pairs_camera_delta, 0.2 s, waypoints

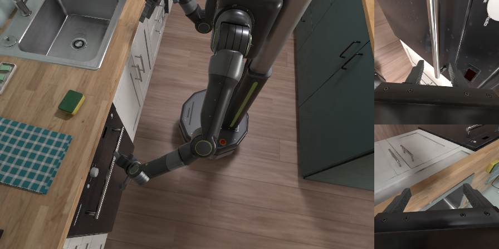R -198 -508 1097, -53 69 49, -11 53 -84, 110. L -307 150 1076, -58 -24 78, -62 -51 -61, 52. Camera 1795, 5 -40 -92

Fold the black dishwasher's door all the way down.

R: position x=+0 y=+0 z=+0 rotation rx=+0.0 ry=+0.0 rz=-0.1 | L: position x=-15 y=+6 z=+5 rotation rx=+3.5 ry=+6.3 rz=-6.3
